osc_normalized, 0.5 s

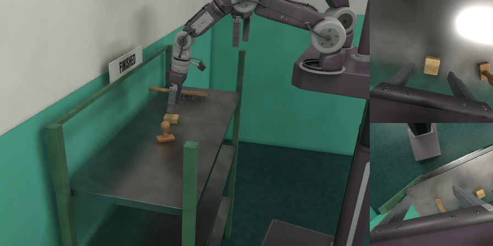R 407 2 287, 0 0 -100, 0 100 0, 110. L 569 282 72, 16 2 -99, -24 97 -2, 88. Camera -58 1478 600, 40 -82 -41, -90 -44 2

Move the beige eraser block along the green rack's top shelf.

[-0.001, 0.003, 0.001, 0.000, 0.000, 0.000, -1.00, 0.013, -0.010, -0.063, 0.003, 0.033, 0.048, -0.61]
